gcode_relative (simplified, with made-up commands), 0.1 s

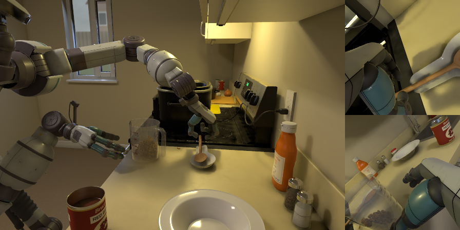R 499 45 65, 82 43 -39, 47 -89 0, 119, tips 22 -14 151, 30 129 154, 6 130 154. L 808 242 34, -16 13 -98, -98 -15 14, 15, tips 24 -33 134, 26 -82 136, 9 -55 86. Camera 820 -719 393, -14 96 -26, 99 15 0

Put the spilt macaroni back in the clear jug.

T2 G91 G1 X-1.8 Y-1.0 Z13.7 A0.1 B-0.6 C2.6 S16.7
T2 M100 (middle) 0.0 0.2 1.1
